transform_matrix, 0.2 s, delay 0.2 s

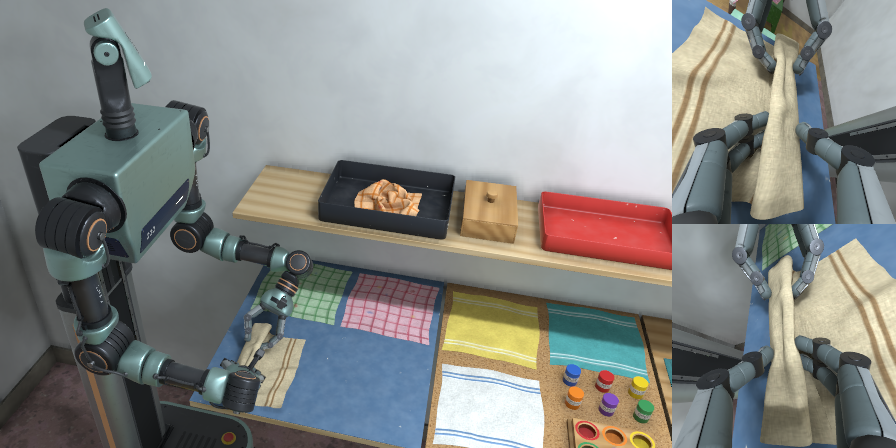R 302 -54 814, -32 74 -59, 88 0 -47, 22, tips 0 -20 145, 12 19 146, -12 20 146. L 299 50 815, -31 -74 -60, -88 -1 47, 26, tips 0 21 145, 12 -22 146, -12 -22 146. Base. Camera 753 -1011 1975, -18 80 -56, 97 24 2
right matrix: 0.347 0.883 -0.317 0.302 0.673 0.001 0.739 -0.054 0.653 -0.470 -0.594 0.814; gripper: 0.022; thumb: 0.000 -0.020 0.145; index: 0.012 0.019 0.146; middle: -0.012 0.020 0.146
left matrix: 0.353 -0.884 -0.308 0.299 -0.671 -0.009 -0.742 0.050 0.652 0.468 -0.596 0.815; gripper: 0.026; thumb: 0.000 0.021 0.145; index: 0.012 -0.022 0.146; middle: -0.012 -0.022 0.146
base: 0.000 0.000 0.000

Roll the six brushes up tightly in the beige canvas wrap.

right matrix: 0.359 0.874 -0.328 0.302 0.670 0.003 0.742 -0.054 0.650 -0.486 -0.585 0.816; gripper: 0.021; thumb: 0.000 -0.019 0.145; index: 0.012 0.019 0.147
left matrix: 0.363 -0.874 -0.322 0.299 -0.667 -0.003 -0.745 0.051 0.651 0.485 -0.584 0.815; gripper: 0.023; thumb: 0.000 0.020 0.145; index: 0.012 -0.020 0.146; middle: -0.012 -0.021 0.146
